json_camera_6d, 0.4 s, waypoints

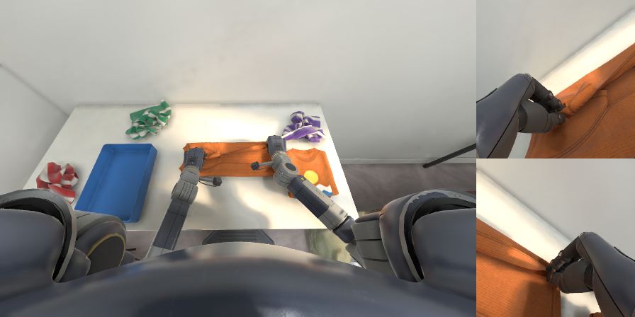R 146 -59 753, 0 0 100, -2 -100 0, 0, tips 15 41 125, 22 53 126, 4 50 126, -13 47 122, -28 49 109. L -158 -5 715, 0 0 100, 1 100 0, 0, tips 16 -42 125, 23 -54 127, 5 -50 126, -13 -47 122, -27 -49 109. Base. Head 0 62. Camera 661, 0 -47 -88
{"right": {"position": [0.146, -0.059, 0.753], "rotation": [-1.000, 0.016, -0.005, -0.016, -1.000, 0.001], "gripper": 0.000, "thumb": [0.015, 0.041, 0.125], "index": [0.022, 0.053, 0.126], "middle": [0.004, 0.050, 0.126], "ring": [-0.013, 0.047, 0.122], "little": [-0.028, 0.049, 0.109]}, "left": {"position": [-0.158, -0.005, 0.715], "rotation": [1.000, -0.011, 0.004, 0.011, 1.000, 0.000], "gripper": 0.000, "thumb": [0.016, -0.042, 0.125], "index": [0.023, -0.054, 0.127], "middle": [0.005, -0.050, 0.126], "ring": [-0.013, -0.047, 0.122], "little": [-0.027, -0.049, 0.109]}, "base": [0.000, 0.000, 0.000], "head": [-0.001, 1.081]}

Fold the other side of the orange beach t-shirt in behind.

{"right": {"position": [0.146, -0.056, 0.752], "rotation": [-1.000, 0.008, -0.004, -0.009, -0.993, 0.118], "gripper": 0.000, "thumb": [0.021, 0.079, 0.103], "index": [0.019, 0.028, 0.114], "middle": [0.005, 0.039, 0.119], "ring": [-0.013, 0.047, 0.122], "little": [-0.028, 0.050, 0.109]}, "left": {"position": [-0.159, -0.003, 0.714], "rotation": [1.000, -0.011, 0.006, 0.012, 0.993, -0.117], "gripper": 0.000, "thumb": [0.020, -0.080, 0.103], "index": [0.019, -0.029, 0.114], "middle": [0.005, -0.038, 0.119], "ring": [-0.013, -0.048, 0.122], "little": [-0.027, -0.049, 0.109]}, "base": [0.000, 0.000, 0.000], "head": [-0.001, 1.081]}
